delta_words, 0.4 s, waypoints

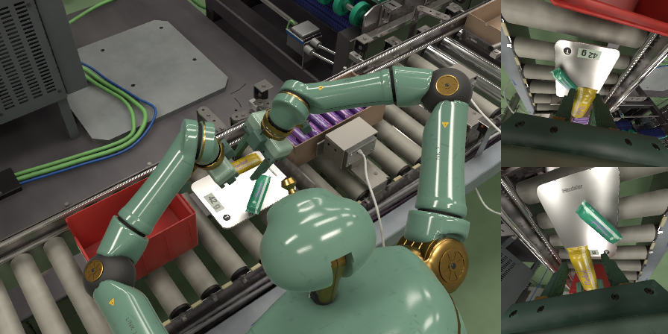R -14 902 812, -47 88 0, 54 28 -79, 60. L -64 894 777, 21 89 40, -57 -22 79, 33. Camera 1031, -1 75 66, 100 1 0

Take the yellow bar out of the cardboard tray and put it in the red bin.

R right 0 tipaway 0 L left 17 up 10 near 14 tipright 1 close 10
